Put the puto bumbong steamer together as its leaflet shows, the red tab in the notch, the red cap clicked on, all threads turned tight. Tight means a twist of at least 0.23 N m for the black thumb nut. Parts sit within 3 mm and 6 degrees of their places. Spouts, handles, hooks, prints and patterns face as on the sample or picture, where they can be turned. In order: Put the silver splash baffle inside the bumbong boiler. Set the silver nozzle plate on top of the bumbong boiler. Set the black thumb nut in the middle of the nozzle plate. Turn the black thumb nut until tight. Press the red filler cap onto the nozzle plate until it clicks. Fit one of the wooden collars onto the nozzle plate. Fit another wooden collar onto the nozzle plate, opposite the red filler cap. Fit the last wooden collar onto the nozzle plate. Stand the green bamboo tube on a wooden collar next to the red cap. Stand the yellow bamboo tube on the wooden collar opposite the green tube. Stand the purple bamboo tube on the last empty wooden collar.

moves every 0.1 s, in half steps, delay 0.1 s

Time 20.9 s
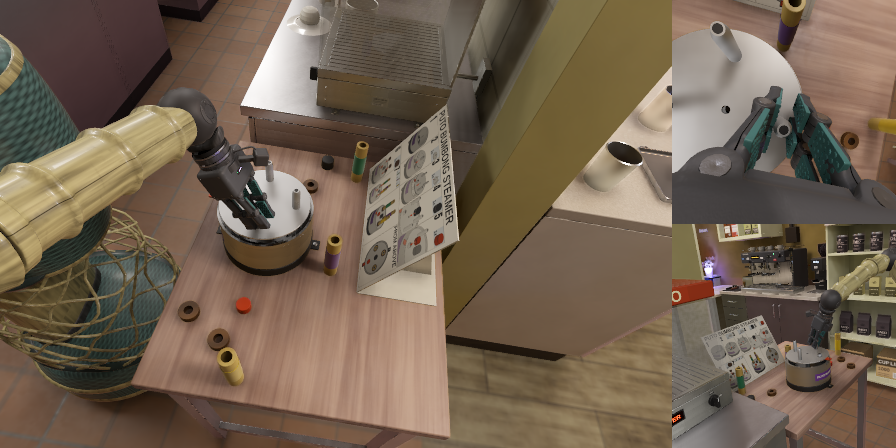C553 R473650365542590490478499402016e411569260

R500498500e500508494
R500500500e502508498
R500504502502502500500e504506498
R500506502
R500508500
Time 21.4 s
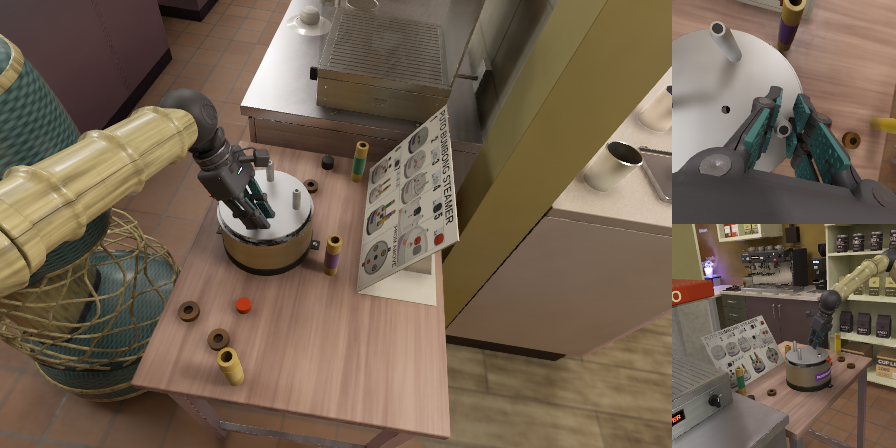C553 R473650365541591490477500403016e411570260

R498510500
R498510502
R500508502
R500508500
R500510500
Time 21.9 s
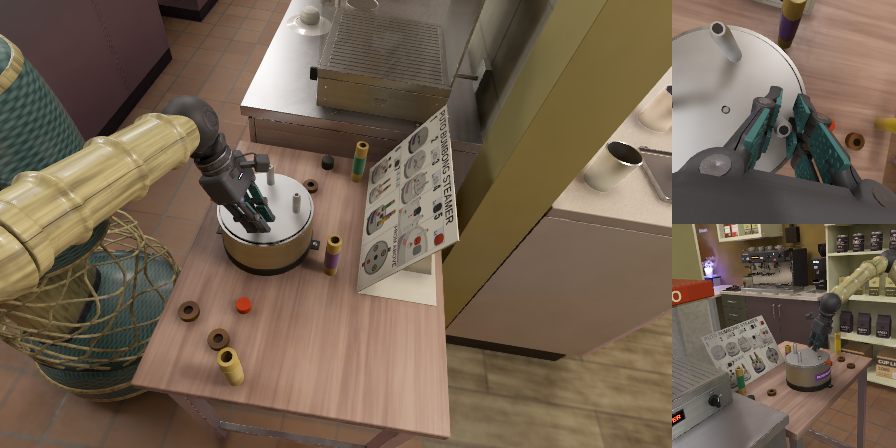C553 R473654365541591490477500403016e413571260

R500510500
R498508502
R498504502
hold
hold
R500502500500500500512
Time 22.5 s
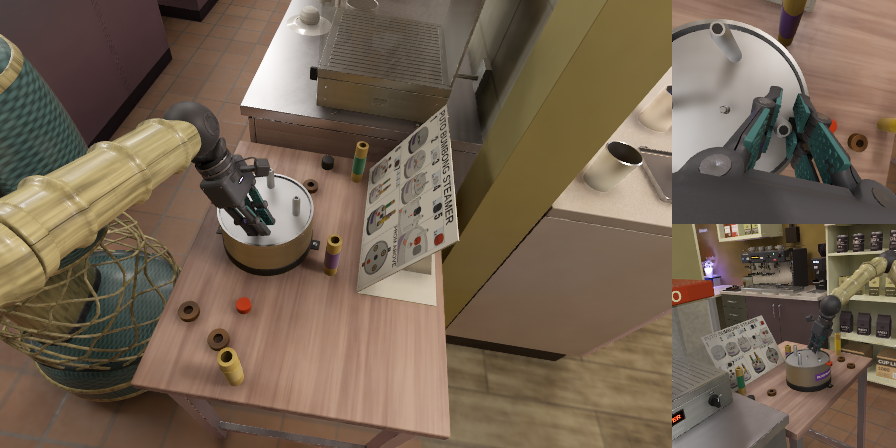C553 R473656365541590490477500403016e413571260

hold
hold
hold
hold
hold
R500470502
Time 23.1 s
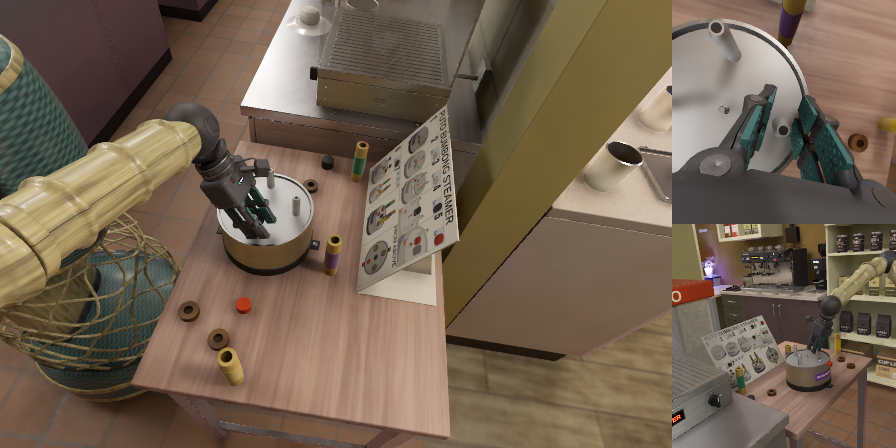C553 R473656365541591490477500403028e413572260

R500440504500500500521
R504416512500496502500
R512414526500492504500
R525436554498488508500e521476542
R536470583498482510500
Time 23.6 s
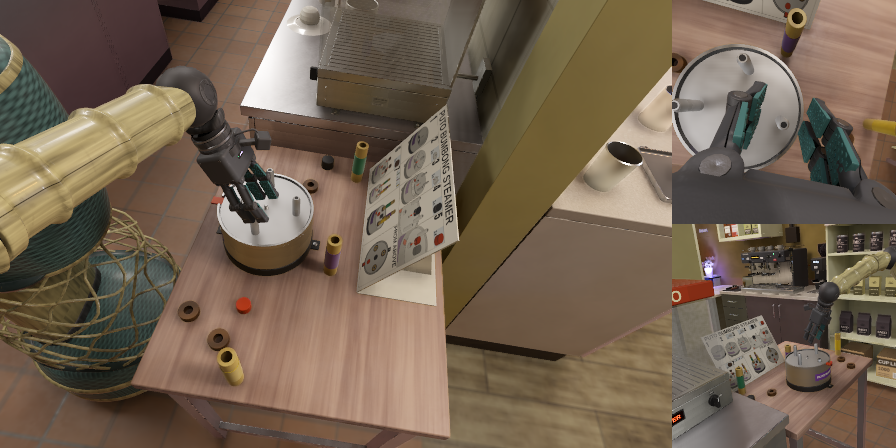C553 R475640368540591492480500402049e409566262

R546496597498480512500
R544510597498478512500
R542522595498476512500
R542528595500476512500e572522579
R542534595500476512500e573532577
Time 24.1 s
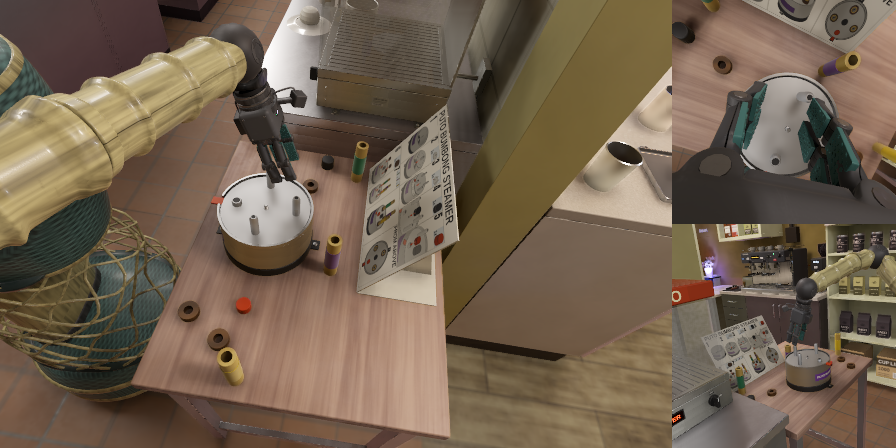C553 R484637390532595495497496400049e426564283

R542538591498474514500
R542542591498472514500
R542546589500474514500
R538550587500476514500
R538552585500474512500
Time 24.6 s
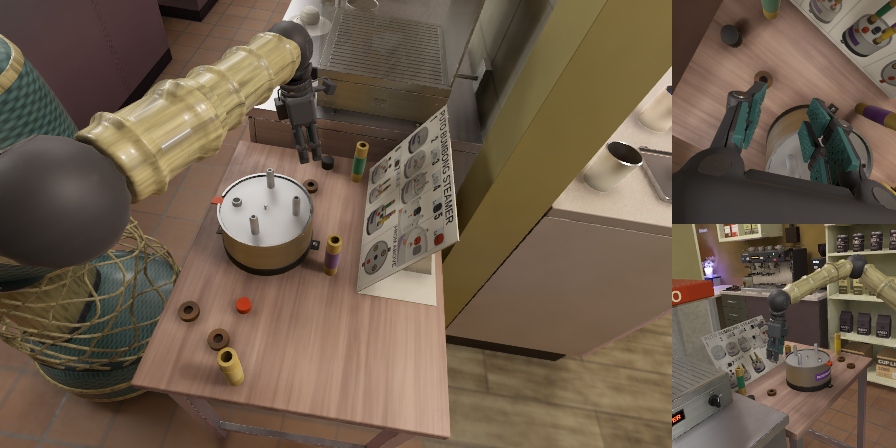C553 R497648418517598500524495403049e444573306

R536556585498476512500
R537560579498478510500
R535566573500480510500
R529570565500482508500
R521566548500486506500
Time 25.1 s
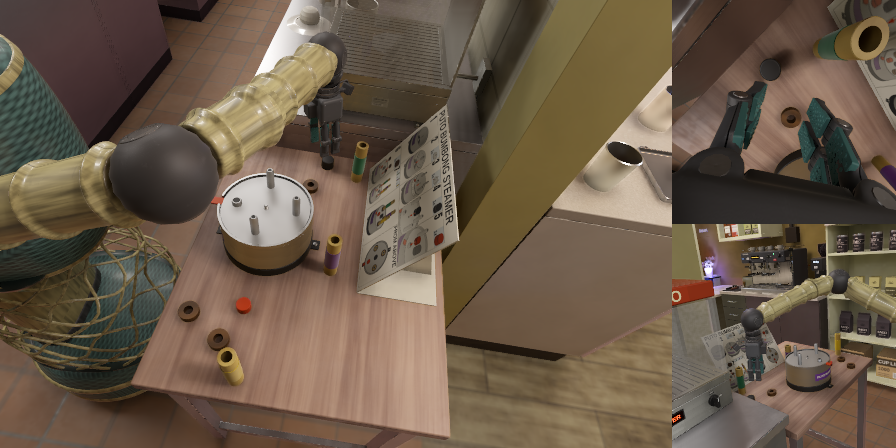C553 R507664440505600500545498411049e457588330

R513558530500490504500
R508544514500494502500
R502530504
R500514500
hold
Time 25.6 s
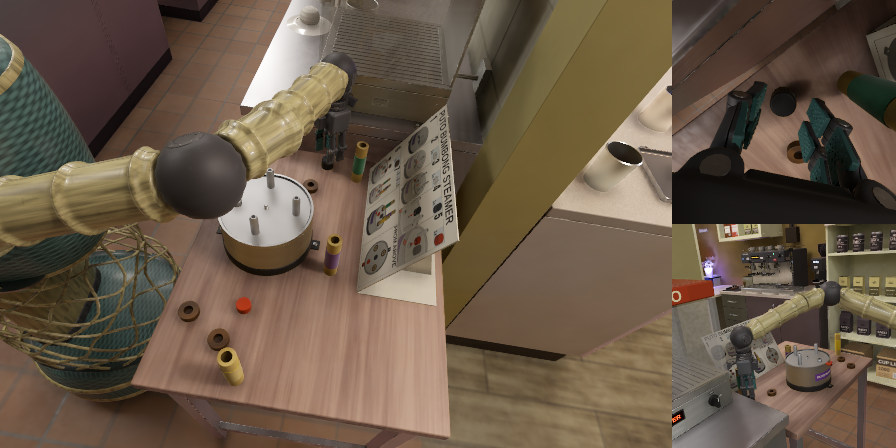C553 R510677448500600500552499415049e462598340

hold
R500520500500498500500
R498538502
R498540502
R500526500
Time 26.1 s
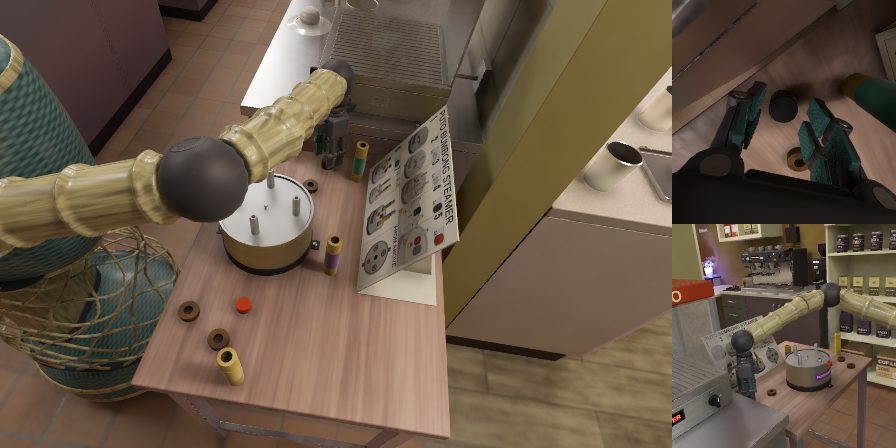C553 R510682448501600500553499415049e463600340

R500512500
hold
hold
R498498500500500500477
hold
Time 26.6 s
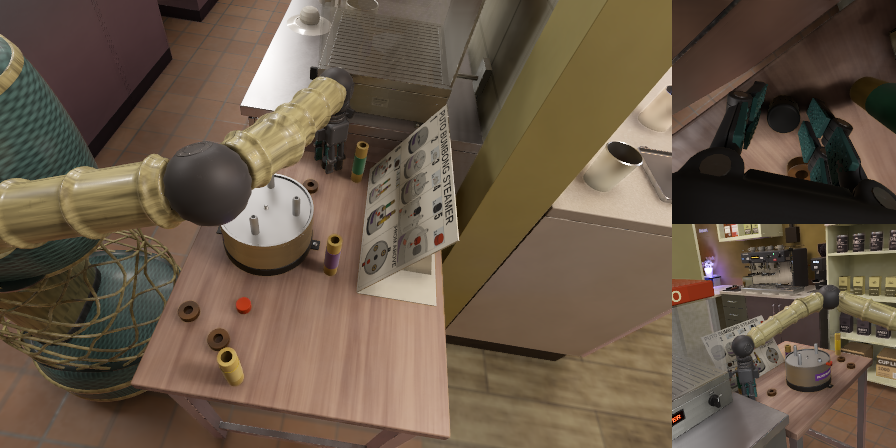C553 R510686448501600500553499415049e463602340

hold
hold
R500500500
R500500500500500500494
hold
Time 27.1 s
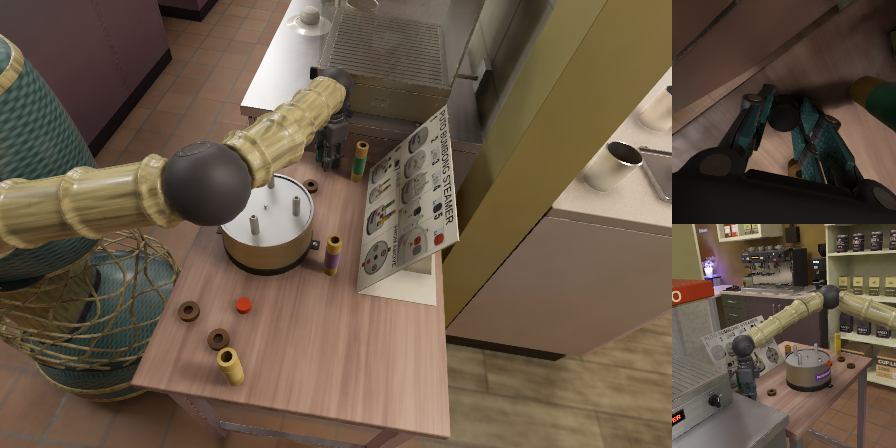C553 R510686448501600500553499415031e463602340

hold
R500472500500496500500
R498442496500492500500
R492416488500486500500
R486406478500480500500
R481408464500474502500
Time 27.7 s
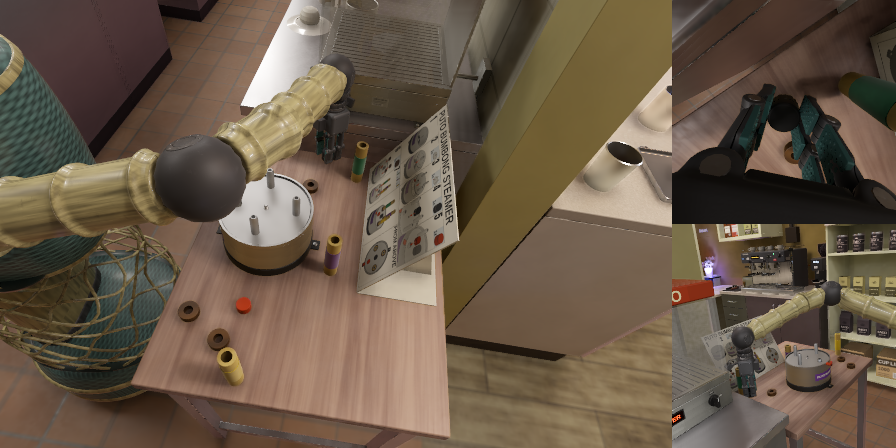C553 R509675447501600500558499419031e461597338

R475414454500470502500
R469422441500468500500
R463430433500468500500
R459438427498466502500e477484422
R457446423498464502500
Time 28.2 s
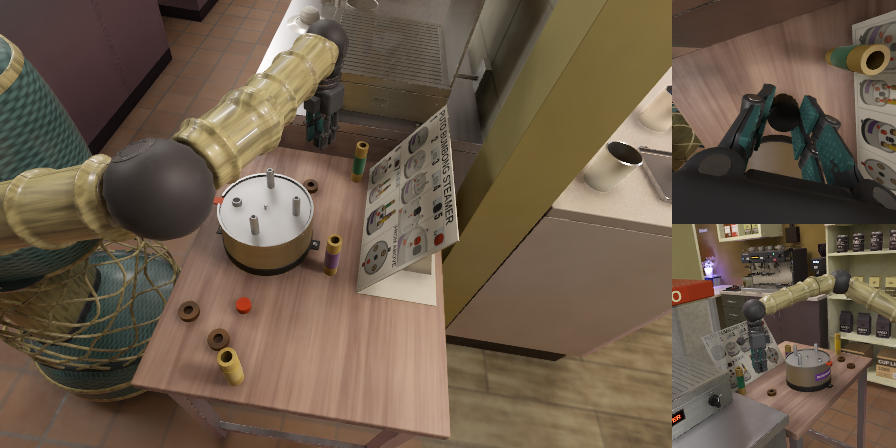C553 R502652433502600501579499438031e455586321

R458456419500464502500
R454464415500464502500
R452472413498464502500
R452480411498466502500
R452492411498468502500
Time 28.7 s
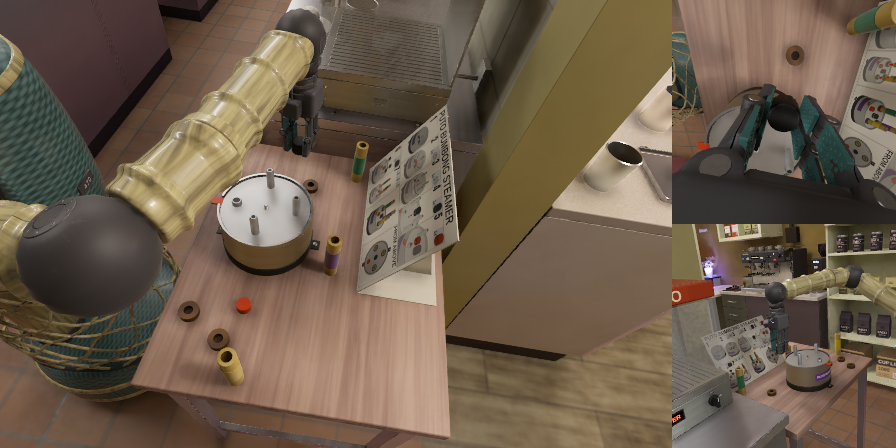C553 R490640410502600501595499469031e447584296

R452504409500468502500
R454520415500472502500e466534413
R459536425498476502500
R471548447498480502500
R483552470498486502500
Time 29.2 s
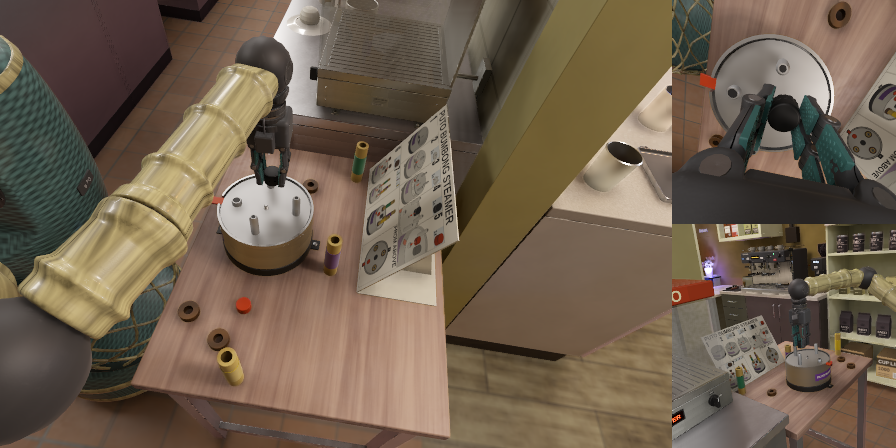C553 R477643386501600501600499496031e437591272

R492544488498492502500
R498530496500496500500
R500514500
hold
hold
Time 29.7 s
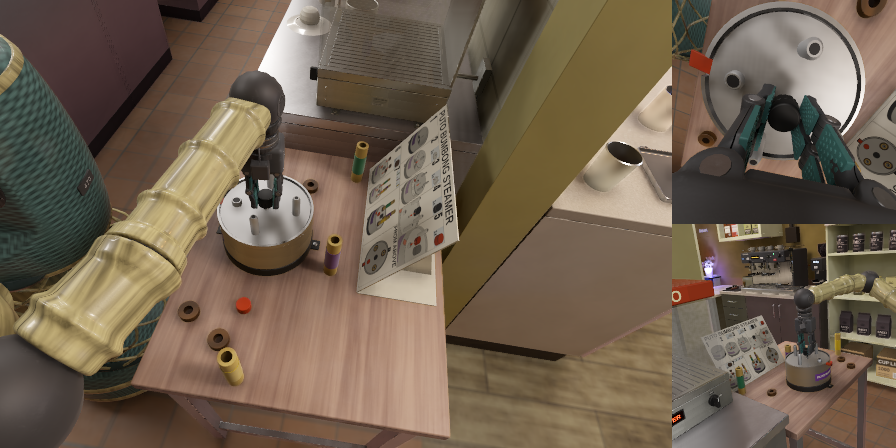C553 R475653382501600500600499504031e436596268

hold
R498500502
R496504502
R498508502
R500510500
R500510500
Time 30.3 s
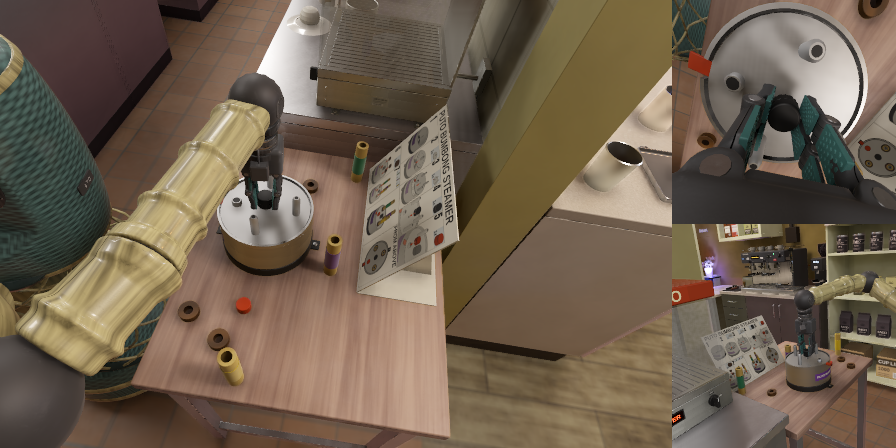C553 R475654382501600500600499503031e436596268

R500510500
R500510500
R500510500
R500506500
R500500502
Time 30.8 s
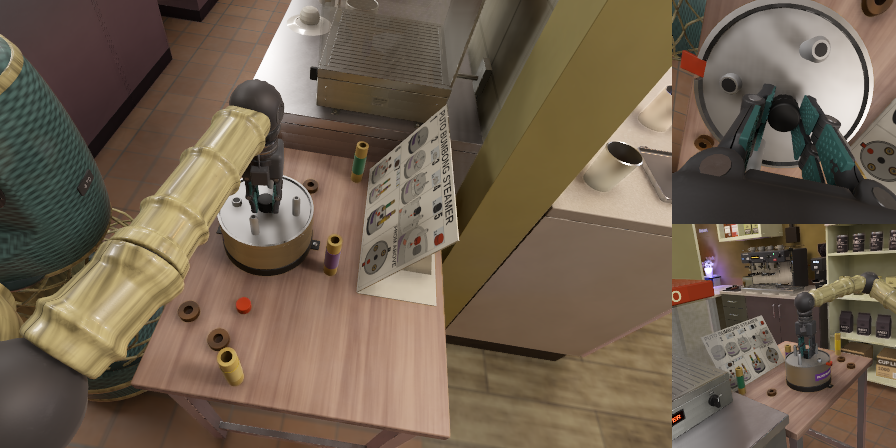C553 R475656382501600500600499503031e437597267

hold
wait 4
R500500502500544500508
R500500502500586500500
R500500502500600500500e490472506
R498500502500602500500
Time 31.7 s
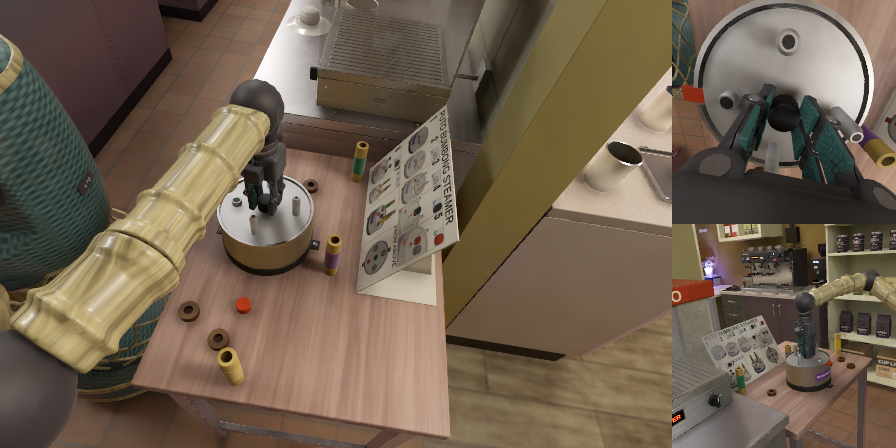C553 R475656382501600500593499462031e436594268

R498500502500602500500
R498500502500602500500e490470506
R498498502500602500500
R498498502500600500500
R498498502500600500500e486468510
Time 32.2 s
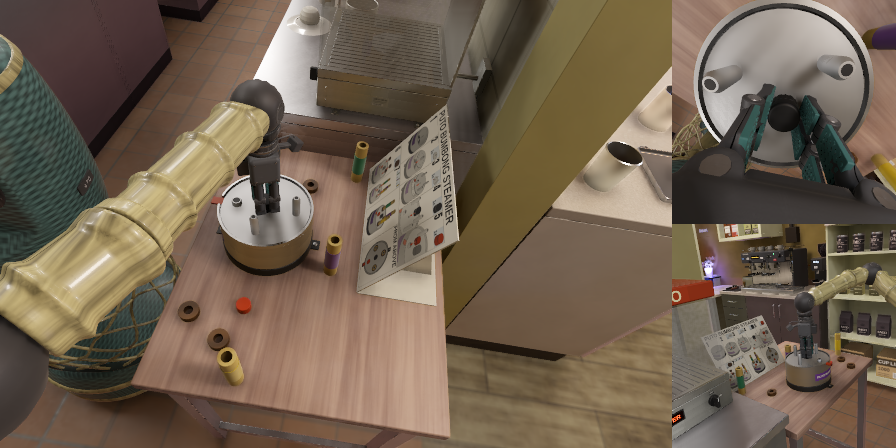C553 R475656382501600500520500402031e432585270

R498498502502602500500
R498498502502602500500
R498498502500602500500e486462514
R498498502500602500500
R498498502500602500500
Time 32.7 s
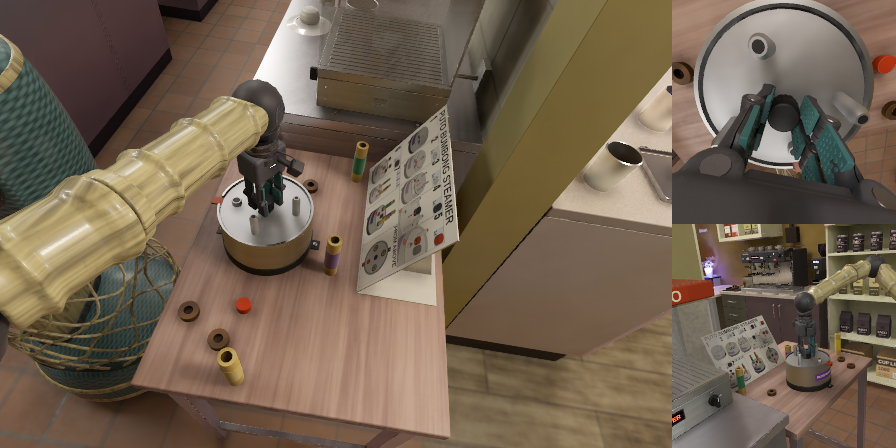C553 R475657382501600500430500428031e428575273

R498498502500602500500e482460520
R500498502500594500500
R500498502500558500500
R500498502500520498500
hold
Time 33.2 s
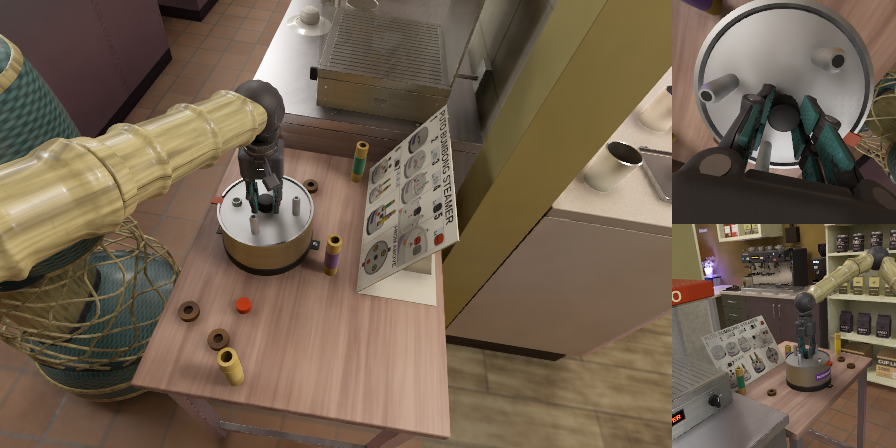C553 R475657382501600500400501495031e424565278

hold
R500498502500456500512
R500498502500412500500e518540478
R500498502500398500500
R498500500500398500500
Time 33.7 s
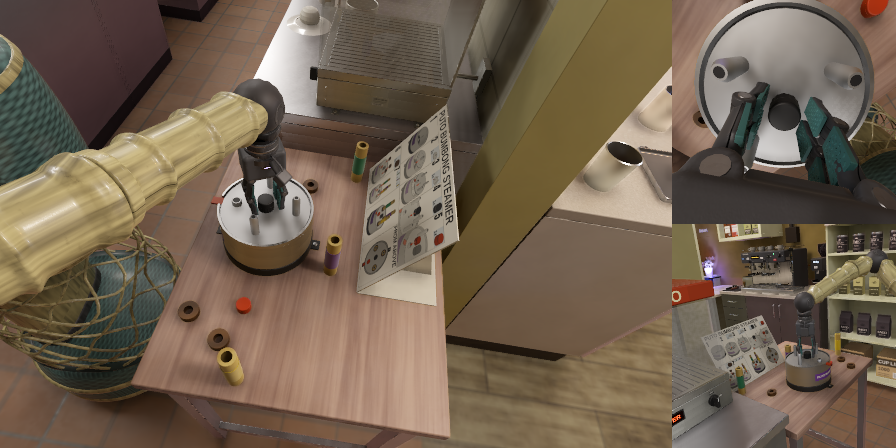C553 R475656382500600500411500454043e426569276

R498500502500398500500e516542480
R500502502500398500500
R502502500500398500500
R500500500500398500500e514540484
R498500500500398500500
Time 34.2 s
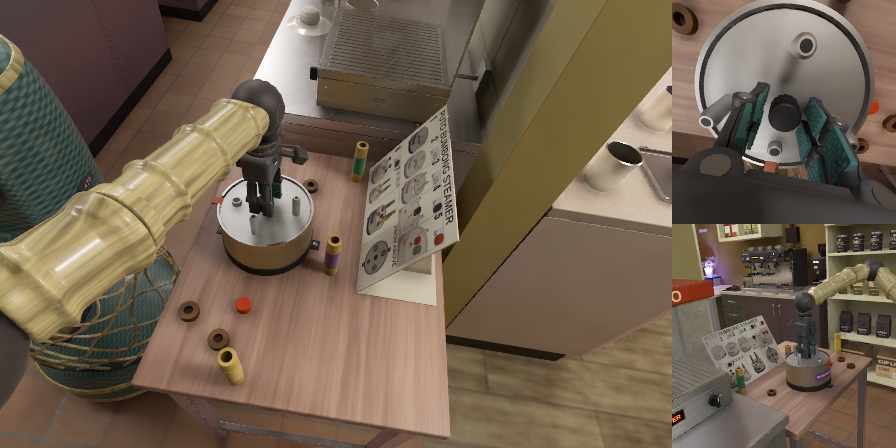C553 R475656382501600500488500401043e430580272

R500502500500400500500
R500500502500398500500
R500500502500398500500e514536492
R500500500500398500500
R500500500500398500500
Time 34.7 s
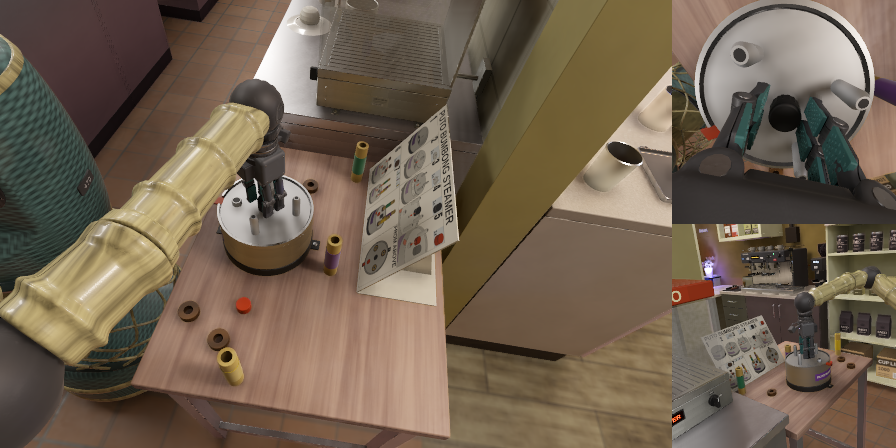C553 R475656382501600500576499435043e434590269

R498500502498398500500e512530496
R498500502498398500500
R500502500500400500500
R500500500500398500500e510530496
R500500500500398500500
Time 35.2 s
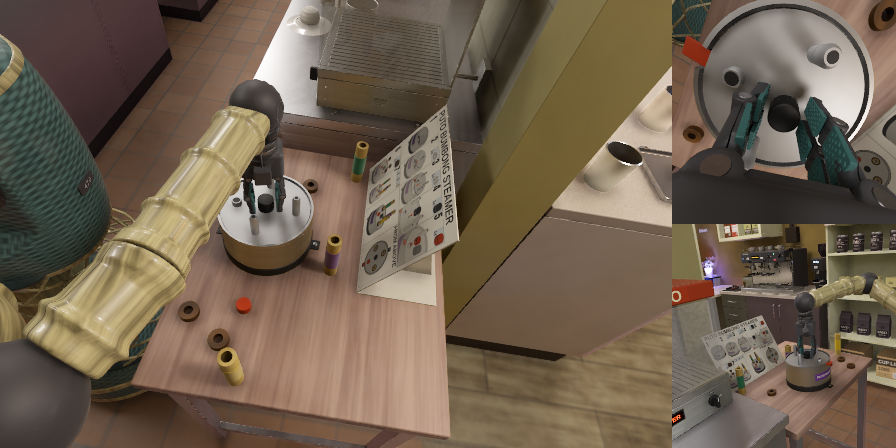C553 R475657382501600500596499526043e437598268

R500500502500398500500
R500498502498398500500e512528500
R500500500498398500500
R500502500500400500500
R500500500500398500500
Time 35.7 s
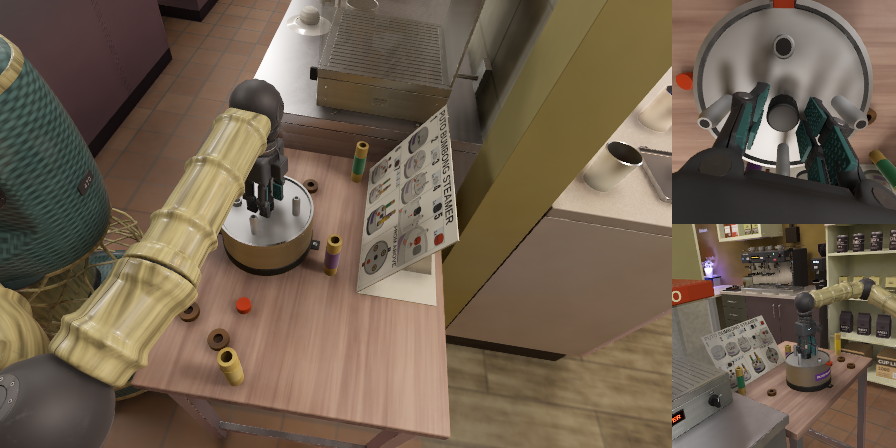C553 R475657382501600500532500595043e440606267

R500498500498398500500e510526502
R500500502498398500500
R500502502500398500500
R498500502500412500486
R500500500500484500500
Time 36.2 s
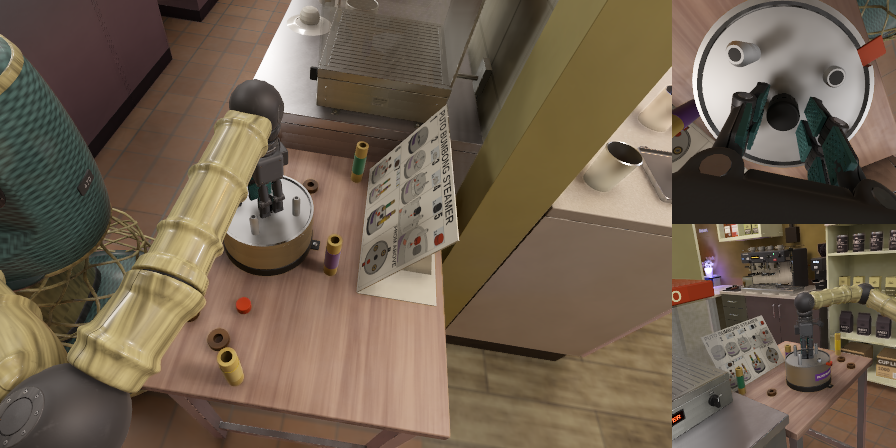C553 R475657382501600500440500580043e442612267

R500500500500560500500e498494500
R498500502500594500500
R498500502500600500500
R498500502500602500496
R498500502500602500500e494478502
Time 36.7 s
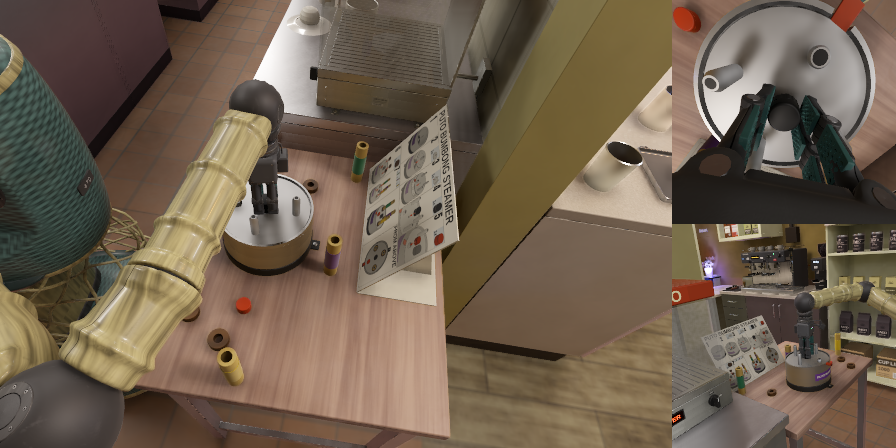C553 R475657382501600500497500600032e441609267

R498500502502600500500
R498500502502600500500
R498500502500602500500
R498500502502602500500e492478502
R498500502502604500500
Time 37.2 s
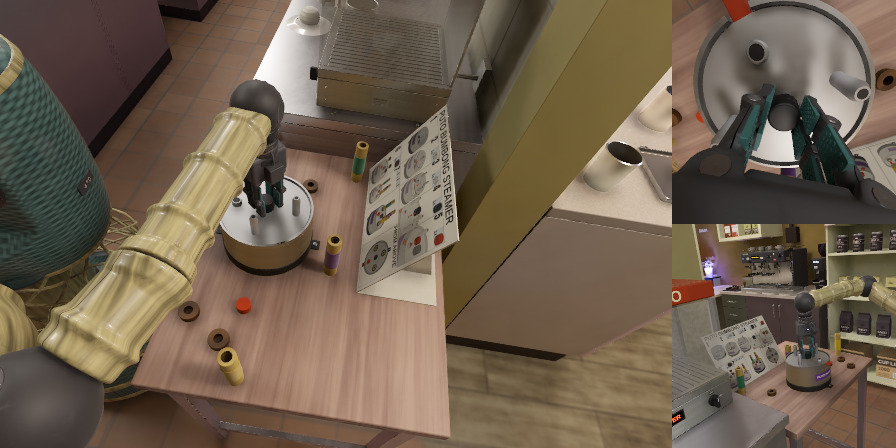C553 R475657382501600499581500559032e438602267

R498498504502606500500
R498498504502606500500e490474504
R500498504500604500500
R500498502500604498500
R500498502500606498500e490472504
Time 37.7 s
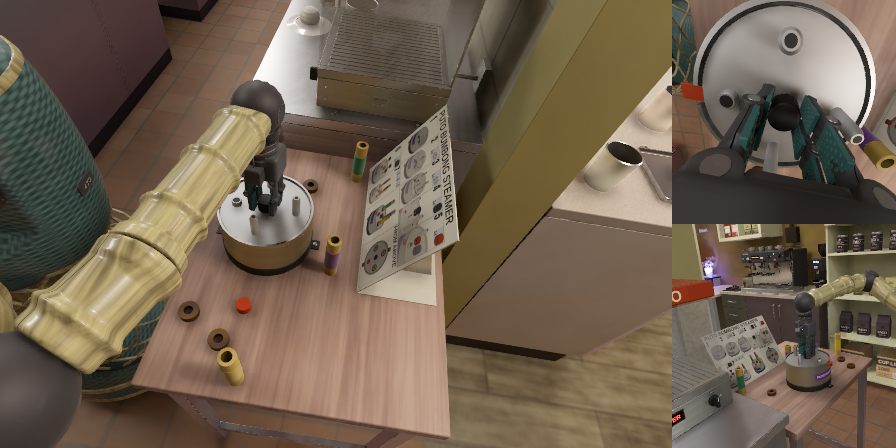C553 R475657382500600500593500464032e436595268

R500498502500604498500
R500498502500604498500
R500498502500606498500
R500498502500604498500e488468508
R500498502500604498500
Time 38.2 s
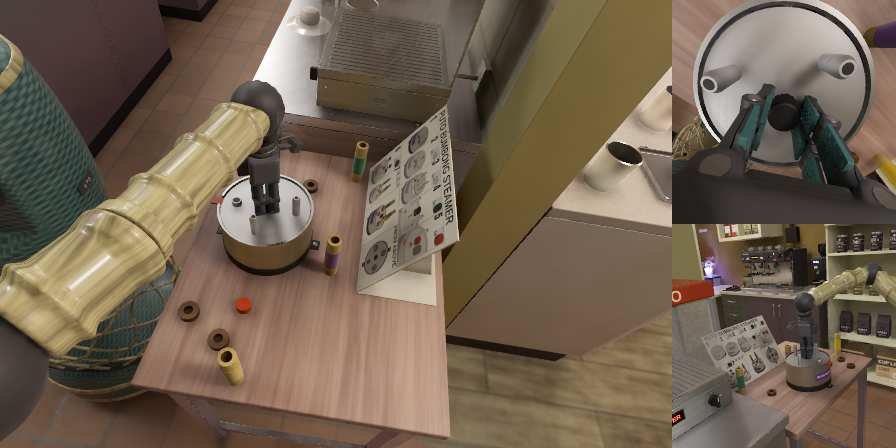C553 R475657382500600500519500402032e432585270

R500498502500604500500
R500498502500606500500
R500498502500606498500e484462514
R500498502500604500500
R500498502500604500500
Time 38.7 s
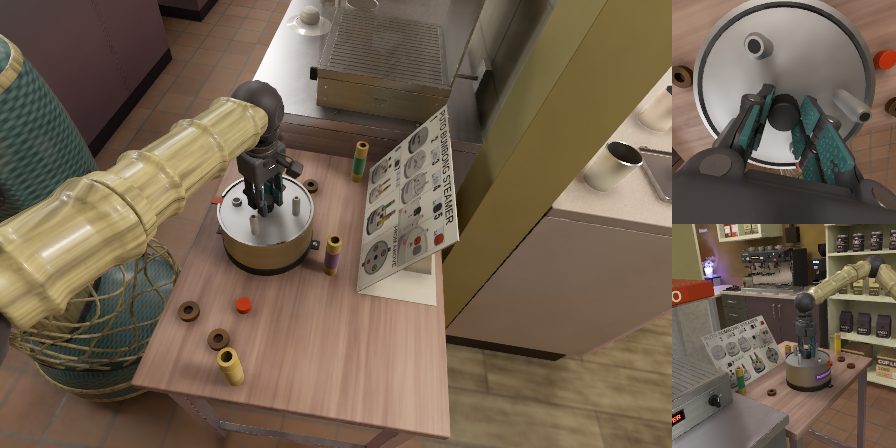C553 R475657382501600500435500424032e429576273

R500498502500604500500
R500498502500604500500e480458522
R500498500500578500500
R500498500500534500500
hold
